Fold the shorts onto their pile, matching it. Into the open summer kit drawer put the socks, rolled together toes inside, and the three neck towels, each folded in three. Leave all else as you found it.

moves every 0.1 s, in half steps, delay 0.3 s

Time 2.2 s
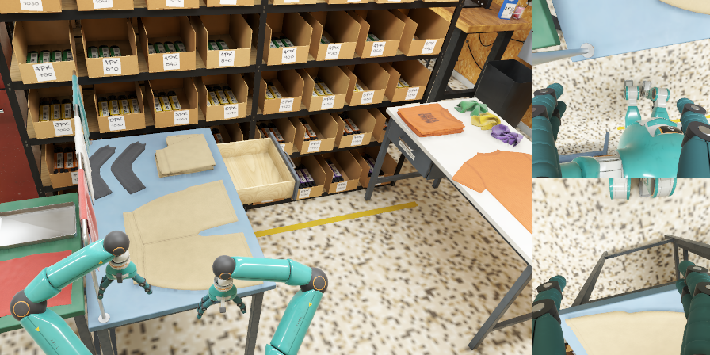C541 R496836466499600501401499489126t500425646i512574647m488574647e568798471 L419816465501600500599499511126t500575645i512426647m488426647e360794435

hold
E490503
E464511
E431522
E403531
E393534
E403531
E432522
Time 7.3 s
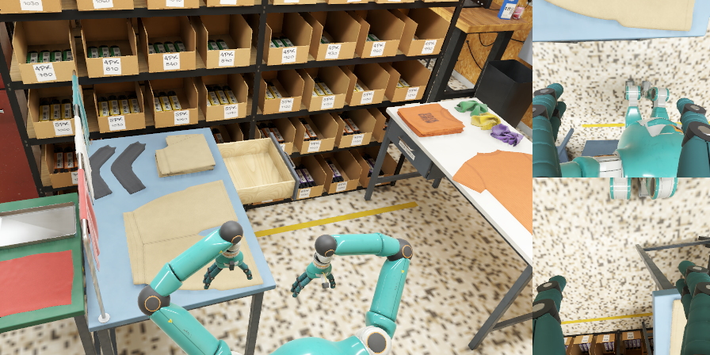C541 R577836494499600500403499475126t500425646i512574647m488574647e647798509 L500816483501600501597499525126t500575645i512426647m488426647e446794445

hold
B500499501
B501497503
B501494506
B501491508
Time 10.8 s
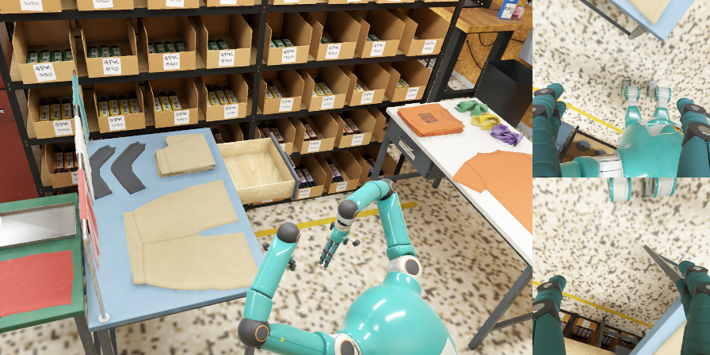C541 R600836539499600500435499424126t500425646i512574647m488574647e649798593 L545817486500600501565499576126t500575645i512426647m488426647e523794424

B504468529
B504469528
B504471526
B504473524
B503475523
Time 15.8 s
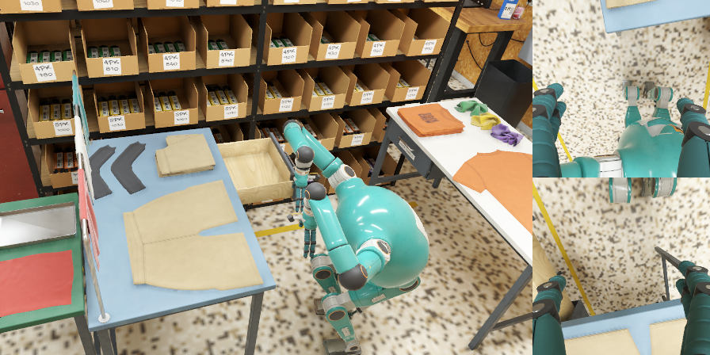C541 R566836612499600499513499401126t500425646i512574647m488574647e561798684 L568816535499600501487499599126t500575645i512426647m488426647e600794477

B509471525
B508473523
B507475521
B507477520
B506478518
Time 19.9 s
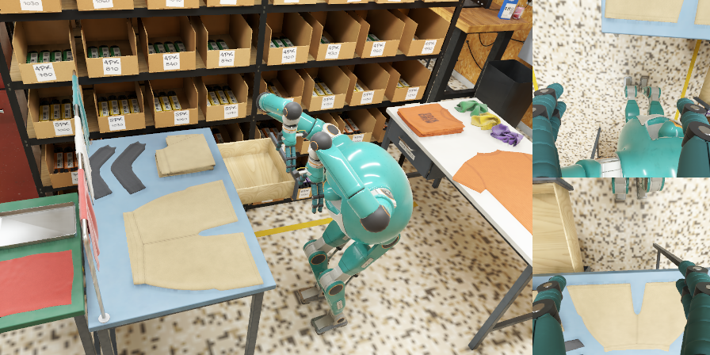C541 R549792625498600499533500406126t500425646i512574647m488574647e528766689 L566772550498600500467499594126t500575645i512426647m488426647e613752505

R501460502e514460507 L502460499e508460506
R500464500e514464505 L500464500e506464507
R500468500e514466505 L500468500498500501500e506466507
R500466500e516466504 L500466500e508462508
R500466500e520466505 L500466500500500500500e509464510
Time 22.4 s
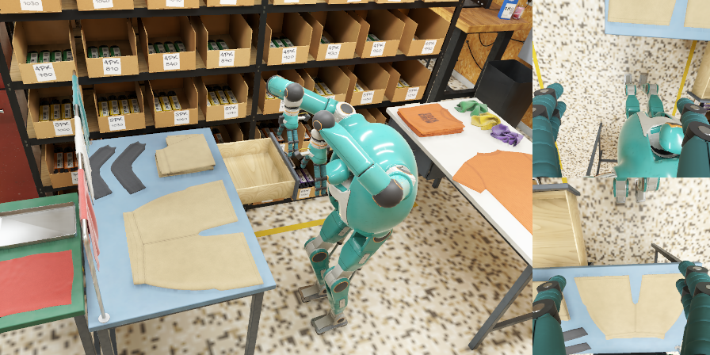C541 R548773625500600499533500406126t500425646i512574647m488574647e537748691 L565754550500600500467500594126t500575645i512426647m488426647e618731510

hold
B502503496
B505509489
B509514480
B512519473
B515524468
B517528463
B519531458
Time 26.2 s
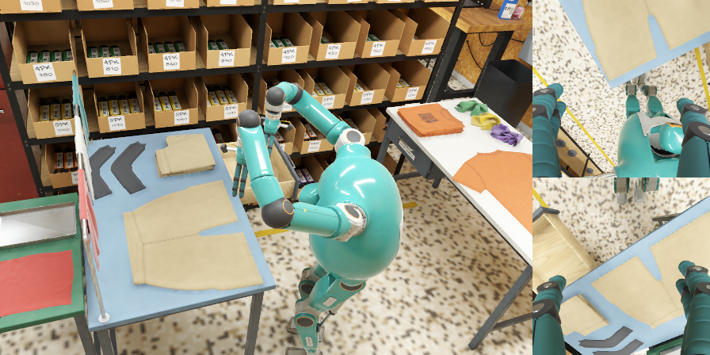C541 R530773615499600500479500402126t500425646i512574647m488574647e555748677 L505754542500600500521500598126t500575645i512426647m488426647e529731480

B506509488
B505509487
B505509487
B505509488
B506509488
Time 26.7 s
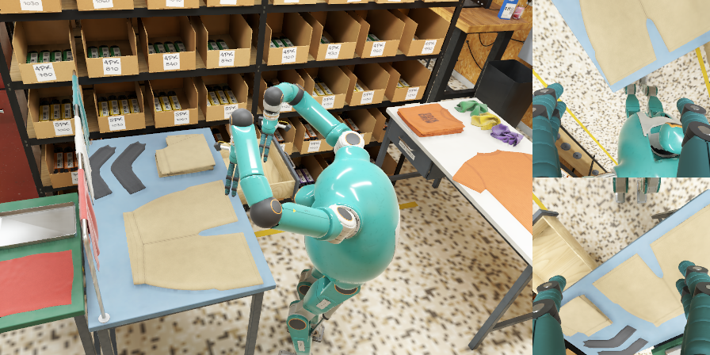C541 R528773614499600500474500403126t500425646i512574647m488574647e556748676 L500754543500600500526500597126t500575645i512426647m488426647e521731480

B505509489
B505508489
B505507490
B504507490
B504507491
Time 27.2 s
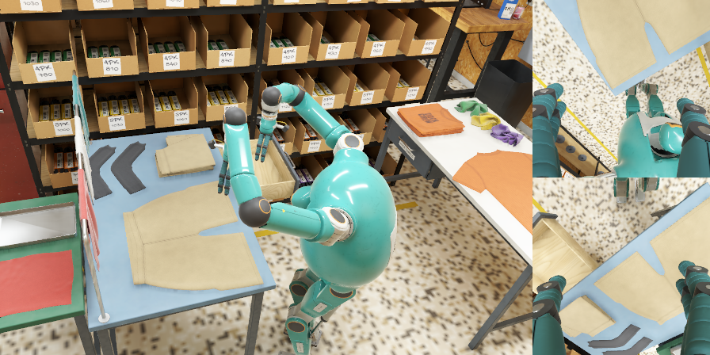C541 R526773614499600500470500405126t500425646i512574647m488574647e557748674 L496754543500600500530500595126t500575645i512426647m488426647e515731480

B504506492
B503505493
B502505494
B502504495
B502503496
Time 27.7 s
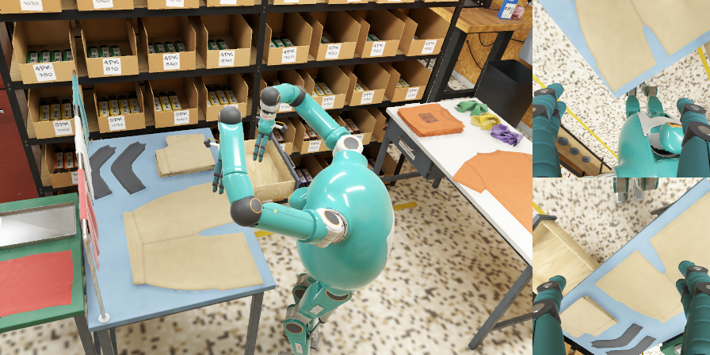C541 R525773614499600500467500406126t500425646i512574647m488574647e558748673 L492754544500600500533500594126t500575645i512426647m488426647e508731480

B502502496
hold
hold
hold
hold
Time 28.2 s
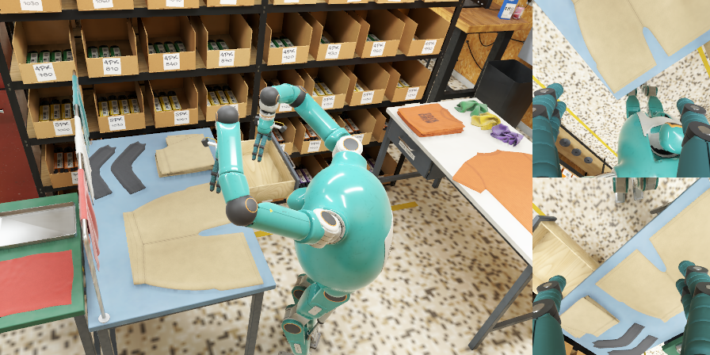C541 R524773614499600500465500406126t500425646i512574647m488574647e558748672 L490754545500600500535500594126t500575645i512426647m488426647e505731481

hold
hold
hold
hold
hold
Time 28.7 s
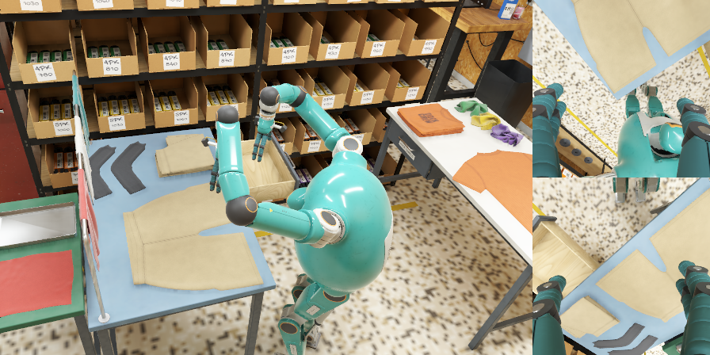C541 R524773614499600500465500406126t500425646i512574647m488574647e558748672 L490754545500600500535500594126t500575645i512426647m488426647e505731480

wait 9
E501500
E514500
E541500
E574500
E600500
E609500
E597500
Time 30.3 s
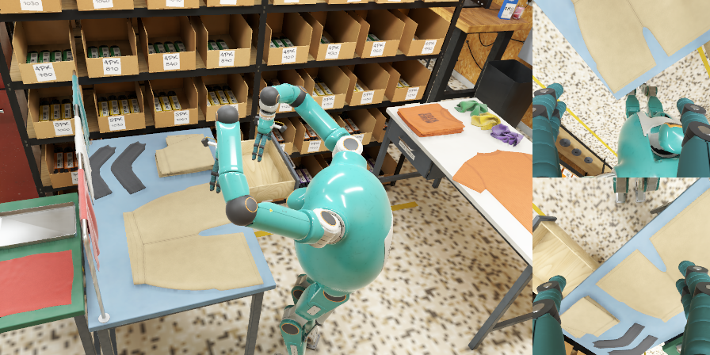C541 R524773614499600500465500406126t500425646i512574647m488574647e558748672 L490754545500600500535500594126t500575645i512426647m488426647e505731480

E567500
hold
hold
hold
hold
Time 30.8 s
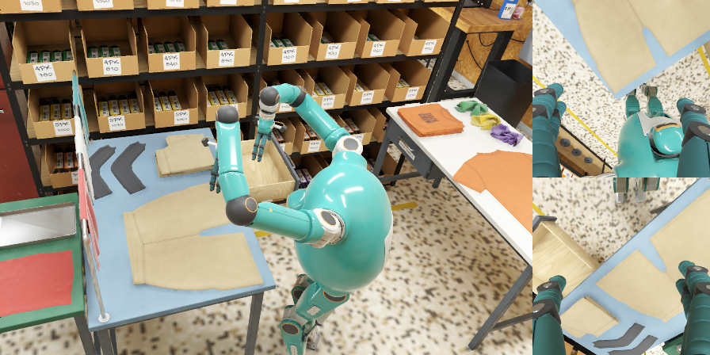C541 R524773614499600500465500406126t500425646i512574647m488574647e558748672 L490754545500600500535500594126t500575645i512426647m488426647e505731480

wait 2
R496516476500494500500t500501500i500499500m500499500e496488490 L484522494500494500500t500498500i500502500m500502500e506498488
R494534452500490500500t500510500i500490500m500490500e490476480 L466544486500490500500t500490500i500510500m500510500e512498478
R492540440500488500500t500512500i500488500m500488500e488472474 L458552482500488500500t500488500i500512500m500512500e510502476
R490540442500488500500t500511500i500489500m500489500e484476470 L458552482500486500500t500489500i500511500m500511500e500512482
R492538444500488500500t500508499i500490499m500490499e478486468 L460548484500486502500t500492500i500511500m500511500
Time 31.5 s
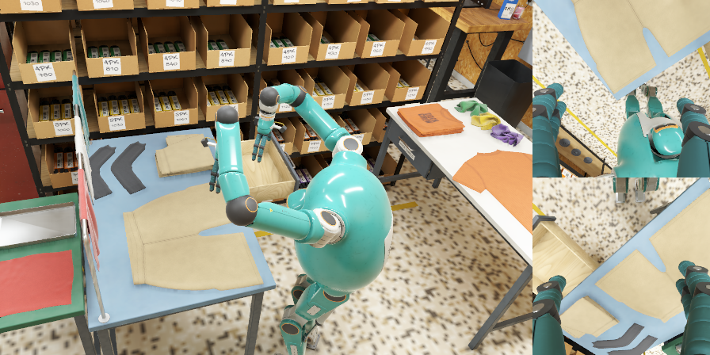C541 R524776611499600500468500405126t500426646i512573647m488573647e557745670 L488757544500600500532500595126t500574646i512427647m488427647e507730478

R492542444498488500500t500507500i500489500m500489500 L460552486500486500500t500493500i500511500m500511500
R490540442498488500500t500506500i500489500m500489500 L460550486500488500500t500494500i500511500m500511500
R490538442500488500500t500506500i500488500m500488500 L460550484500488500500t500494500i500511500m500511500
R492540444500488500500t500507500i500489500m500489500 L460552484500486502500t500494500i500511500m500511500
R492540444498488500500t500507500i500489500m500489500 L460552484500486502500t500493500i500511500m500511500
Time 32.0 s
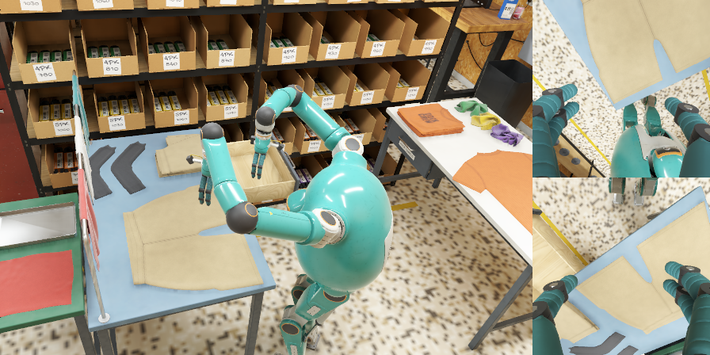C541 R522786596499600500478500403099t500440646i512556647m488556647e552743663 L478770540500600500521500598099t500560646i512444647m488444647e506734475

R492540444498488500500t500508500i500488500m500488500 L462550484500488500500t500492500i500511500m500511500
R492540444500488500500t500509500i500488500m500488500 L460550484500488500500t500491500i500512500m500512500
R492538442500488500500t500509500i500490500m500490500 L460550484500486502500t500491500i500511500m500511500
R490538442500488502500t500509500i500495500m500495500e476514452 L460552486500486502500t500491500i500505500m500505500
R492540442498488502500t500509500i500496500m500496500e478514452 L460552486500488500500t500491500i500504500m500504500
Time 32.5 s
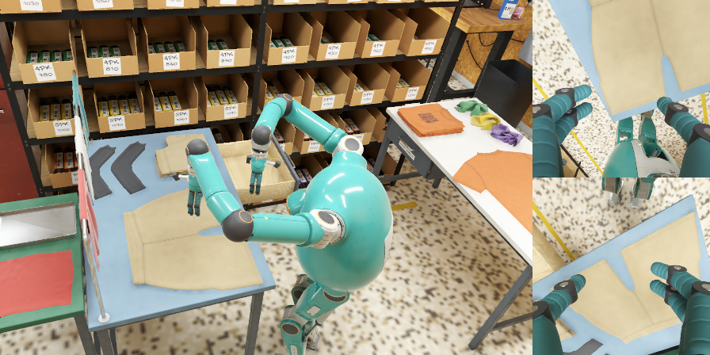C541 R519798579500600500490500401070t500451646i512538647m488538647e540749649 L466785536501600500508500600071t500549646i512461647m488461647e503742473

R492540444498488500500t500511500i500498500m500498500 L462550486500488500500t500489500e492514504
R492540444500488500500t500506499i500493499m500493499 L460550484500486500500t500495499i500507499m500507499
R490538444500488500500t500503500i500499500m500499500 L460548484500486502500i500501500m500501500
R490540442500488500500t500505499i500497499m500497499 L462552484500488502500t500495499i500503499m500503499
R490540442498488502500t500502500i500502500m500502500 L462552486500488502500t500497500i500498500m500498500
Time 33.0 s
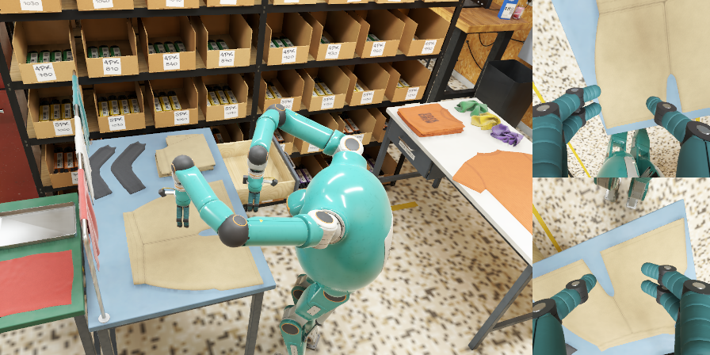C541 R517808564500600500501500400048t500465646i512530647m488530647e534754635 L455799532501600500496500600048t500535646i512469647m488469647e501747473

R492538442498488502500i500502500m500502500e488534446 L460550486500488500500
R492538444500488500500 L460550484500486500500
R492540444500488500500 L460550484500486502500
R492542446500488500500 L462552484500488502500
R498546454498490500500 L466556488498492500500
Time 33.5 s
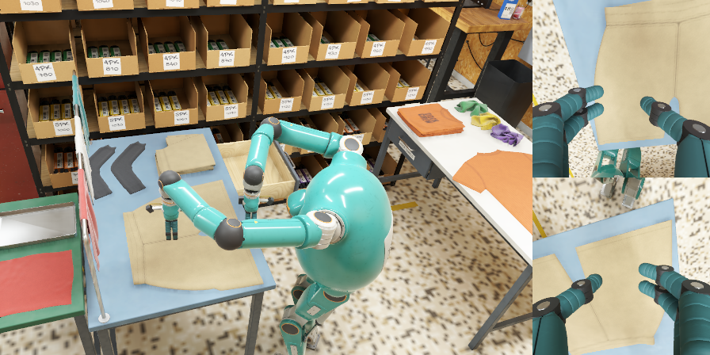C541 R514819548500600500513500401043t500469645i512529646m488529646e530762619 L444812528501600500484500599043t500531645i512471646m488471646e497753476

R504552466498492502500 L470562490500494500500
R506554474500492502500 L474564492500494502500
R508554474500492500500 L474564490
R508554472500494500500 L474564490500496502500
R506556472498494500500e504526474 L474564490500496500500
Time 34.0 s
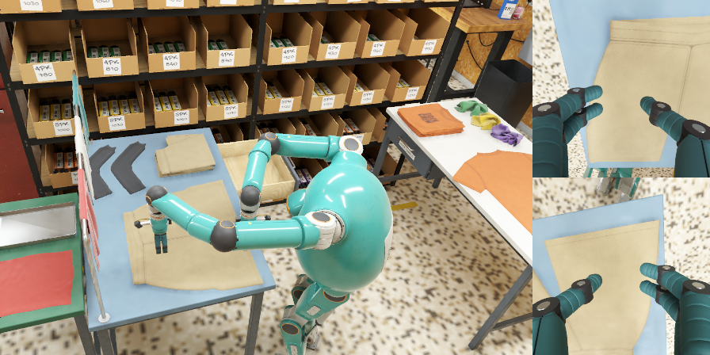C541 R513832536500600500522500402044t500469645i512530646m488530646e530770608 L435828524501600500474500597043t500531645i512471646m488471646e494762480

R508556474498492500500 L474562492500496500500
R508556474500492502500 L474564492500496502500
R508556472500492502500 L474564492500496502500
R506550474500494500500 L476560490500496500500
R504530486 L484536494
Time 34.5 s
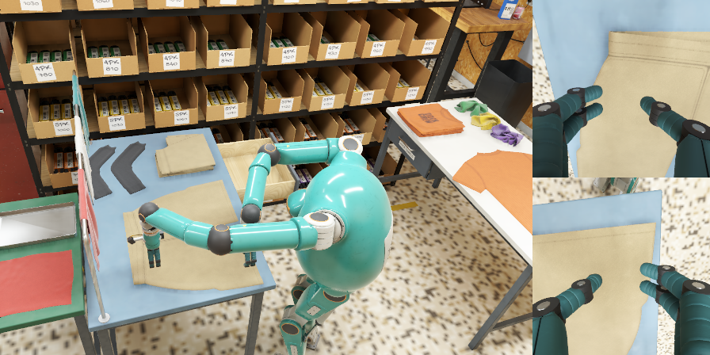C541 R515847529500600500529500404044t500469645i512530646m488530646e531778600 L428845522501600500471500596043t500531645i512471646m488471646e491773487

R500510496498498500500 L494512500498498502500
R500500500
R502500500500500500500 L502500500
hold
R500502500 L500502498
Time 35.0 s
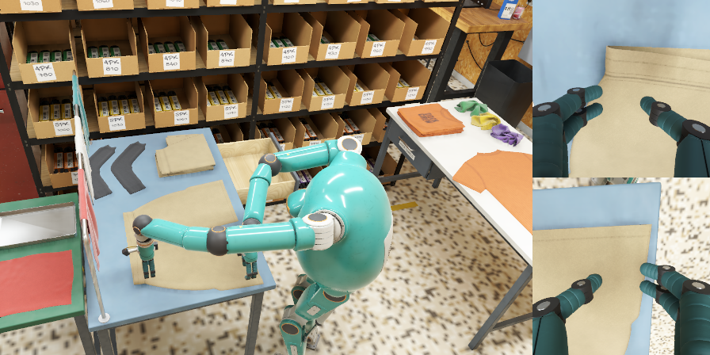C541 R516855525500600500532500405044t500469645i512530646m488530646e532782596 L424855521500600500468500595043t500531645i512471646m488471646e490779492

R500508500 L498510500
R500516500 L498516502502500500500
R500522498 L498522504
R498522498 L496522502
R498522500 L498520502
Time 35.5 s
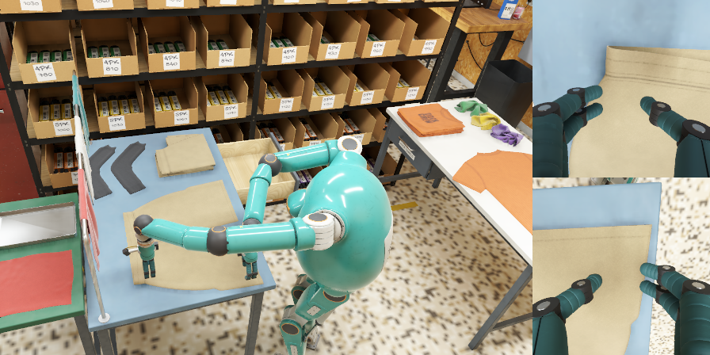C541 R516857525500600500532500405044t500469645i512530646m488530646e532783596 L424857521500600500468500595043t500531645i512471646m488471646e490780492

R500520500 L498518500
R500512500 L500512500
R500504500 L500506500
hold
hold
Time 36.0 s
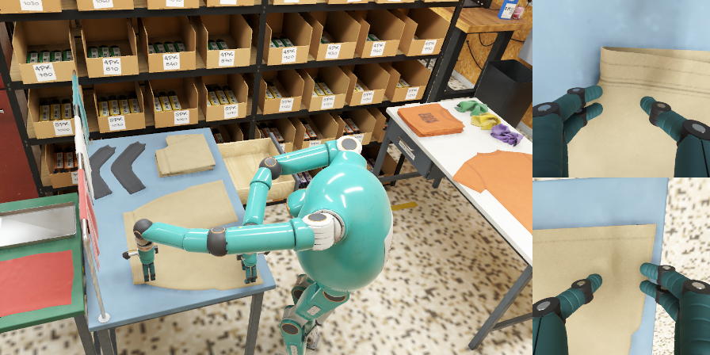C541 R516862524500600500532500405044t500469645i512530646m488530646e533786595 L423862521500600500468500595043t500531645i512471646m488471646e490783495

hold
R500502500 L500502500
R500504500 L500504500
R500506500 L500506500
R500506500 L500506500
R500506500 L500508500
R500506500 L500508500
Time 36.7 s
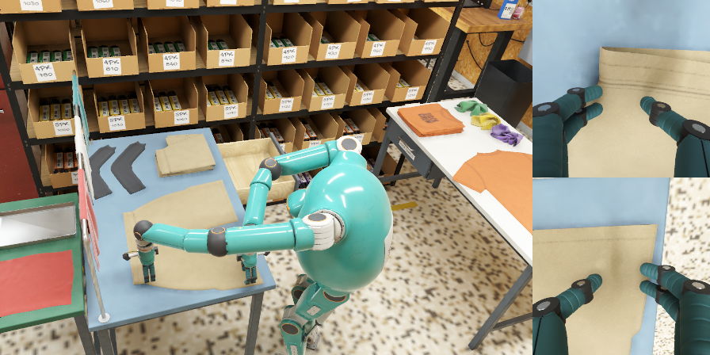C541 R516863525500600500532500405044t500469645i512530646m488530646e533787595 L423863521500600500468500595043t500531645i512471646m488471646e490784495

R500506500 L500506502
R500506500 L500506502
R500506500 L500506500
R500506498 L500506498
R500506498 L500506498
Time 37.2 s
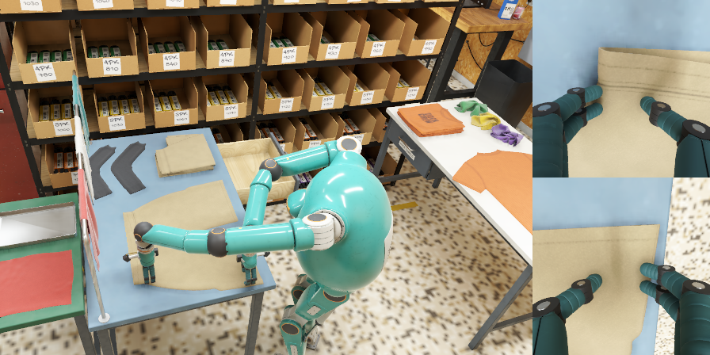C541 R516864525500600500532500405044t500469645i512530646m488530646e533788595 L423865521500600500468500595043t500531645i512471646m488471646e490785495

R500506500 L500506500
L500506500
R500504500 L500508500
R500506500
Lm500499500
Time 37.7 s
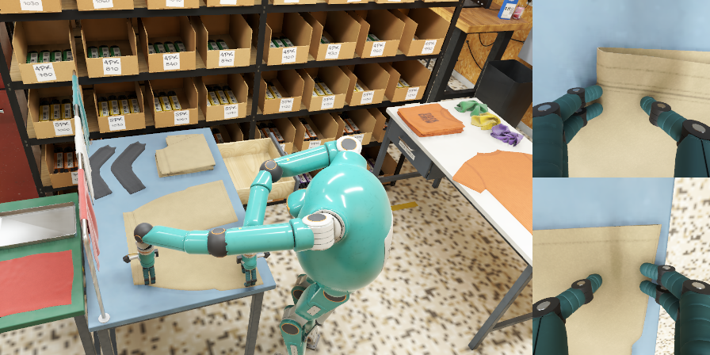C541 R516866524500600500532500405044t500469645i512529646m488530646e534789595 L423866521500600500468500595043t500531645i512471646m488471646e490786496

Li500499500
hold
Rt500504500i500497500m500497500 Lt500497500i500504500m500503500
R498504502t500505500i500496500m500496500 L500506500t500496500m500504500
R498504504 L500506502
R498504506t500505500i500496500m500496500 L498506504t500496500i500505500m500504500
R498504506t500505500i500496500m500496500 Lt500496500m500504500
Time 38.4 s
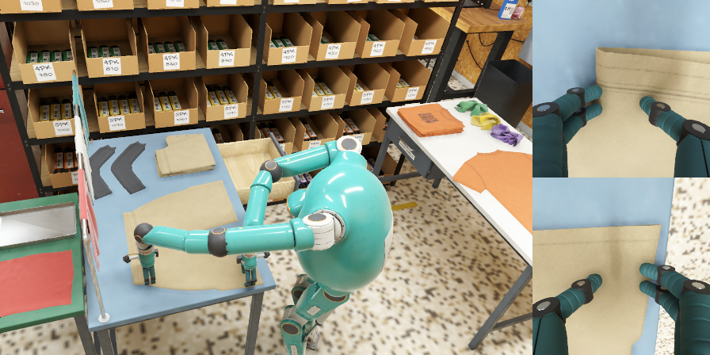C541 R516866524500600500532500405041t500470645i512528646m488528646e534789595 L423867521500600501468499595041t500529645i512472646m488471646e490786497

R498506504t500505500i500496500m500496500 L498504502t500496500i500504500
R498506504t500505500i500496500m500496500 L498506502t500496500i500504500m500504500
R500504504t500505500i500496500m500496500 L498506504t500496500i500504500m500504500
R500504504t500505500i500496501m500496501 Lt500496500i500504500
R500506504t500505500m500496501 L500506502t500496500i500504500m500504500
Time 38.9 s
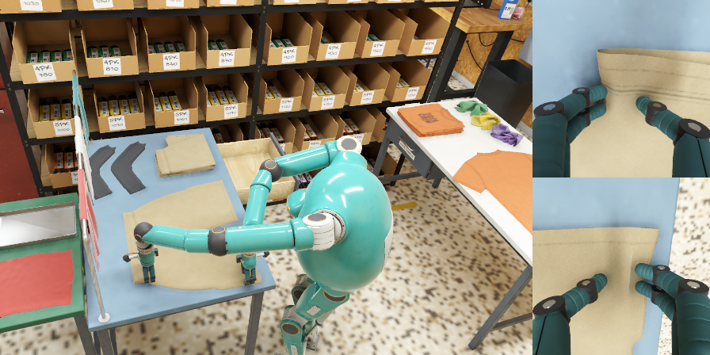C541 R516866526500600500532500405030t500476645i512523646m488523646e533789596 L423867522500600501468499595032t500525645i512477646m488475646e490787498

R500506504t500505500i500496500m500496500 L500506502t500496500i500504500m500504500
R500506504t500505500i500495500m500495500 L498506502t500496500i500504500
R498506504t500505500i500495500m500495500 L498506502t500496500i500504500m500504500
R498506504t500505500i500496500m500495500 L498506504t500496500i500504500m500504500
R500506504t500506500i500496500m500495500 Lt500496500i500505500
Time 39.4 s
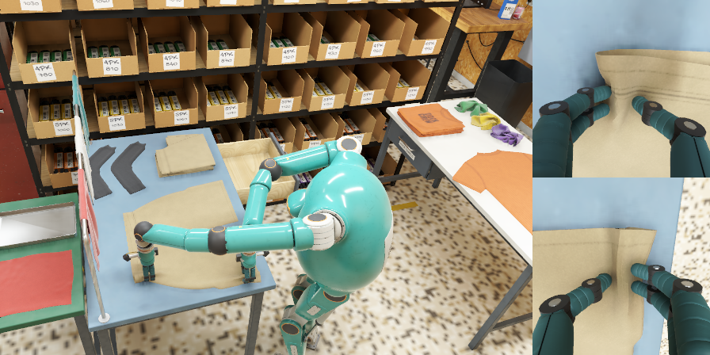C541 R516866526500600500532500405021t500481646i512518646m488519647e533789597 L423867523500600501468499595023t500521645i512481646m488479646e490787499

R500506504t500506500i500496500m500495500 L498506502t500496500m500504500
R500506504t500506499i500496500m500495500 L498508502t500496500i500505500m500504500
R500506504t500500499i500495500m500495500 L498506504t500496500i500505500m500504500
R500506504i500495500m500494499 Lt500496500i500505500m500504500
R500506504i500495500m500499500 Lt500496500i500505500m500504500
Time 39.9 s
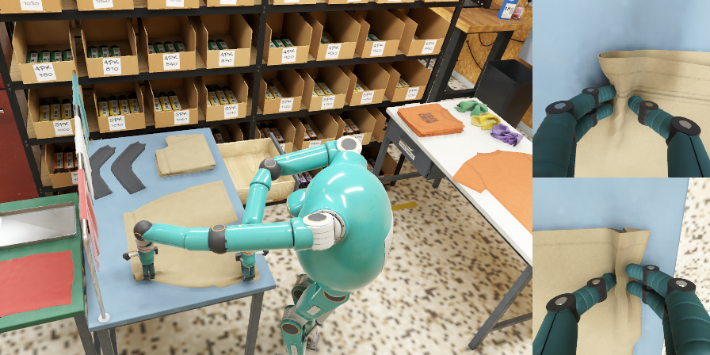C541 R515866528500600500532500405010t500486646i512513647m488513647e533788598 L422867525500600501468499595013t500516645i512486646m488484646e490787501

Ri500494500 Lt500496500i500505500m500504500
Rt500501500i500494500 Lt500496500i500505500m500504500
Ri500494500 Lt500495500i500506500m500504500
Rt500502499i500498499m500498499 Lt500500499i500506500m500505500
Rt500513495i500491496m500490496 Lt500500499i500504499m500505500
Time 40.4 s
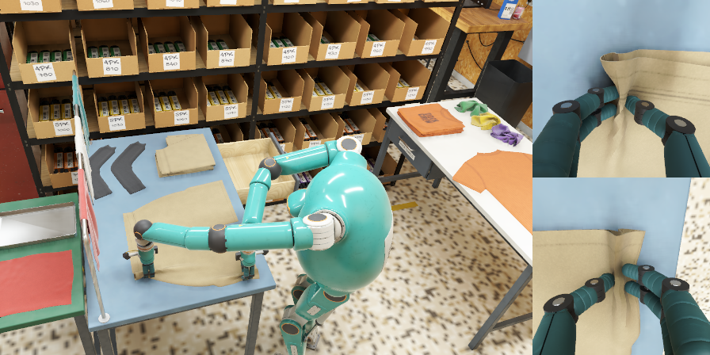C541 R515866528500600500532500405009t500484646i512508647m488511647e533789598 L422866525500600501468499595005t500512646i512491647m488488646e490788502

Rt500523489i500484491m500482492 Li500502499m500506500
Rt500527486i500480489m500479490 Lt500499500m500506500
Lt500499500m500506499
R502500500 Lt500498499i500503499m500503499
R500492502t500520489 L498502502t500487494i500511495m500510495
R500480504 L498494502t500478489i500518491m500517491
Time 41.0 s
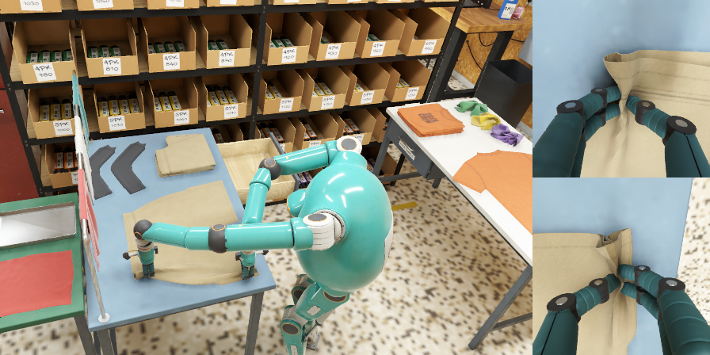C541 R515866528500600500532500405000t500490643i512504645m488505645e533789598 L422866525500600500468500595003t500514646i512493647m488493647e490787502

R496466508 L496486504498500502500t500474486i500521489m500520489
R494456512498502498500 L496480506
R496454514496500498500 L498480506498500502500
R496456512494500498500 L500484506500500502500
R494456512 L498484506500500504500
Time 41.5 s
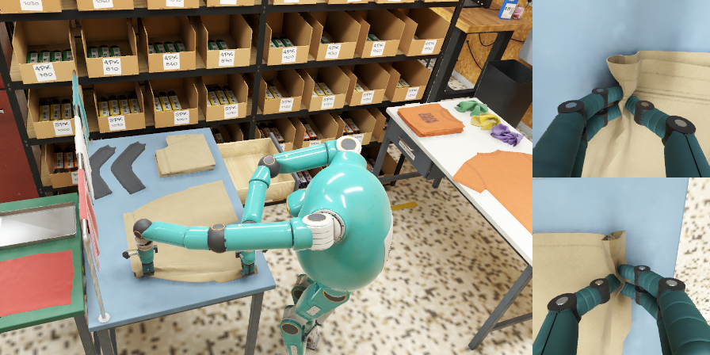C541 R514861530500600500532500405000t500491643i512504645m488504644e532785601 L422864526499600500468500595000t500512645i512495646m488496646e490786501

R494458514496500498500 L498482506
R492460516496500498500 L498484506498500502500
R492462520496500496500 L498486506498500502500
R492462520496500496500e496476528 L500488506498500504500
R492464520496500498500 L500486506
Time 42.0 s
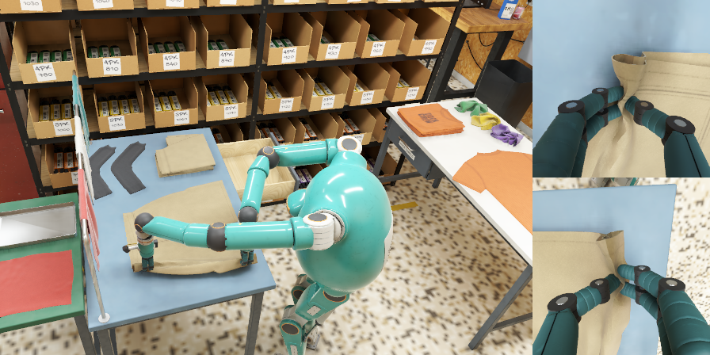C541 R513849533501600495532495405000t500491643i512504645m488504644e530780608 L421859527497600499468500595000t500512645i512495646m488496646e489782499

R492462518496500498500 L498486506500500504500
R492462520496500498500 L498486508
R490464520496500498500 L500488506498500502500
R492464520496500498500 L500488508498500502500
R490466522496500498500 L498486508498500504500
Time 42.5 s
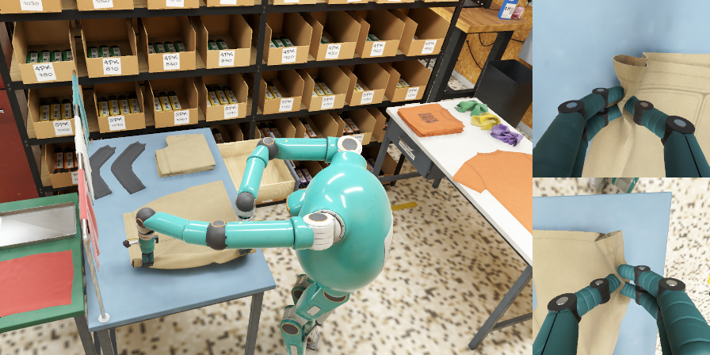C541 R511838538503600491532491406000t500491643i512504645m488504644e529774616 L420855529493600498468500595000t500511645i512496646m488496646e489779497

R490470524496500498500 L498488508
R490472526496500498500 L498490506500500504500
R490472528496500498500 L498490508500500504500
R490472526496500498500 L496488508498500504500
R488472526496500498500 L496488508
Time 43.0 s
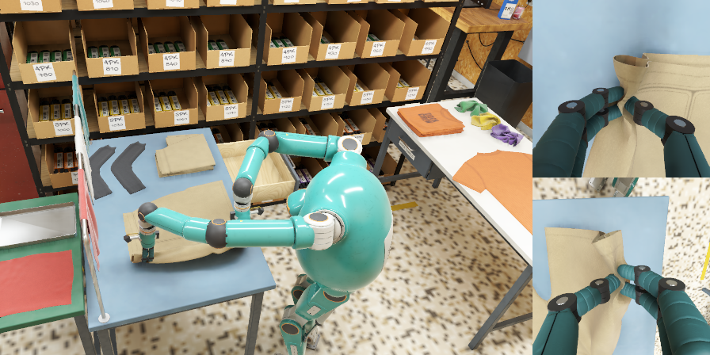C541 R508829544505599488532487406000t500491643i512504645m488504644e530771623 L420851531491600496468500595000t500511645i512496646m488496646e489776497

R488472526496500498500 L498488508498500502500
R488472528496500498500 L498488508500500504500
R488474532494500498500 L498488508500500504500
R486474536494500498500 L498488508
R484476538494500498500 L498490510498500502500
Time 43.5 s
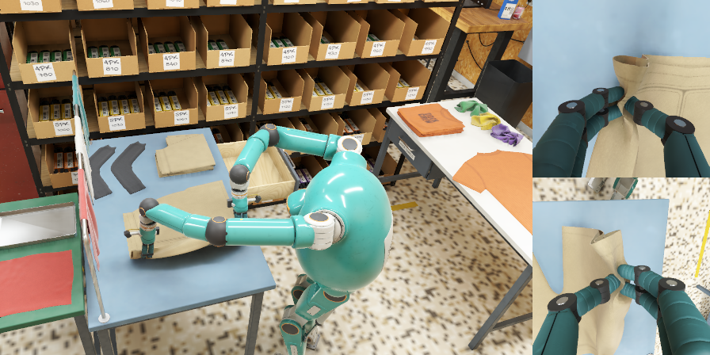C541 R505821551506598484531482407000t500491643i512504645m488504645e531769631 L419848533488599495468501595000t500511645i512496646m488496646e489774498

R484474538494500498500e510488532 L496488510498500504500
R486476538494500498500 L498488510
R488478532496500498500 L498490508500500504500
R492490518
L498498500
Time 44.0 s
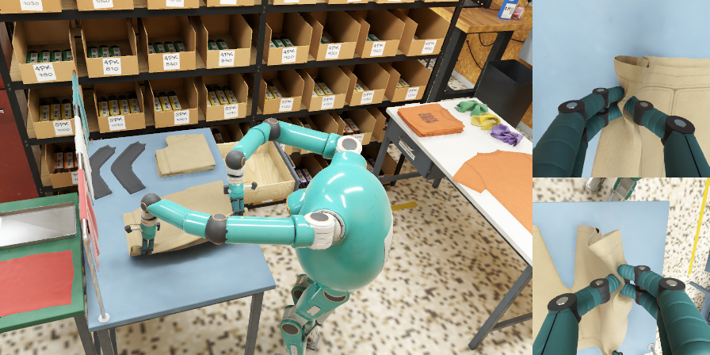C541 R501814561508597478531476408000t500491643i512504645m488504645e533767640 L419845536485599495468500595000t500511645i512496646m488496646e489772499

hold
L500500500
hold
hold
hold
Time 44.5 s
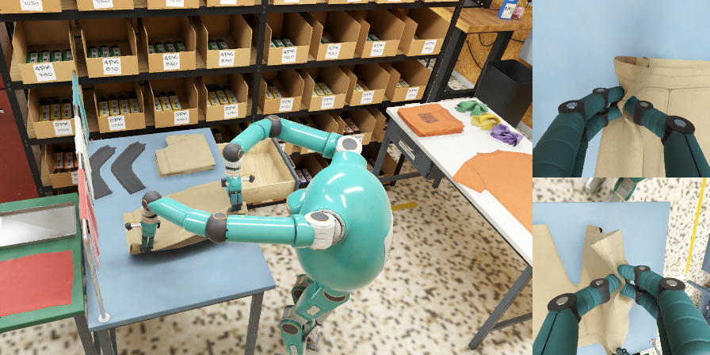C541 R500812564509597477531475408000t500491643i512504645m488504645e533767641 L418844537483598495468500595000t500511645i512496646m488496646e489772499

hold
hold
B501499500
B504494500
B509487500
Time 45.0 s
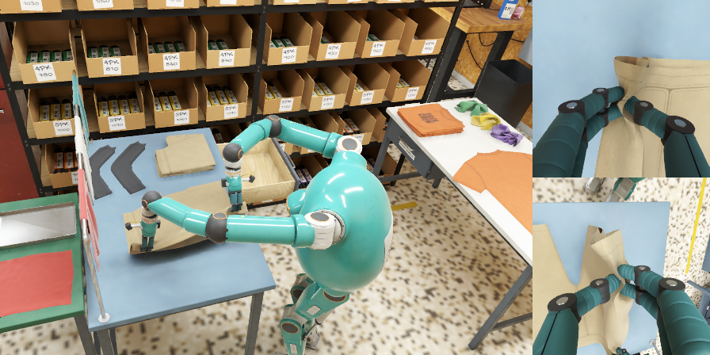C541 R500812564509597477531475408000t500491643i512504645m488504645e533767641 L418844537484598495468500595000t500511645i512496646m488496646e489772499

R500500506 B515480500
B520474500
B523470500
B524468500
B525467500
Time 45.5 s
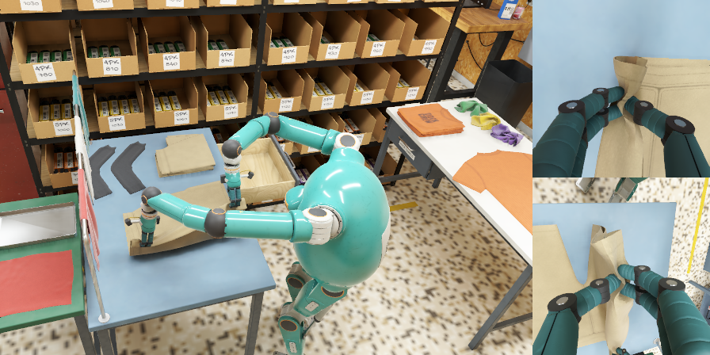C541 R497812574509597477531475408000t500491643i512504645m488504645e531767651 L416844546483598495468500595000t500511645i512496646m488496646e486772508

B524469500
B521472500
B517477500
B513483500
L502498496500500500500 B508490500
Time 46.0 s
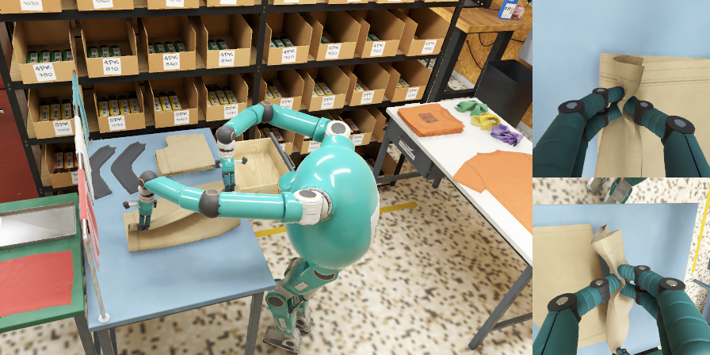C541 R490812595509597476531475408000t500491643i512504645m488504645e524767671 L409844567484598494468500595000t500511645i512496646m488496646e480772529

L500500496
hold
hold
hold
hold
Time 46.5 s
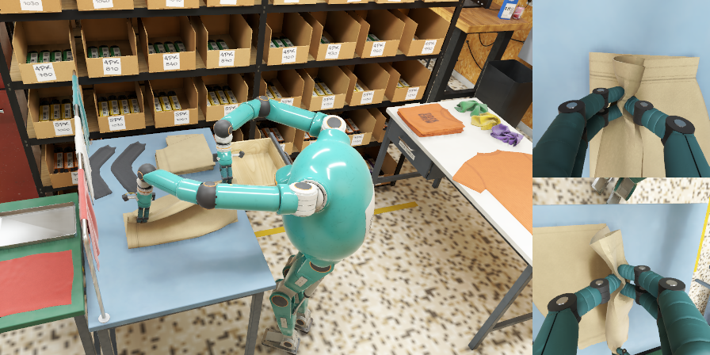C541 R489812601509597476531475408000t500491643i512504645m488504645e523767677 L407844573484599494468500595000t500511645i512496646m488496646e478772535

hold
hold
hold
hold
hold
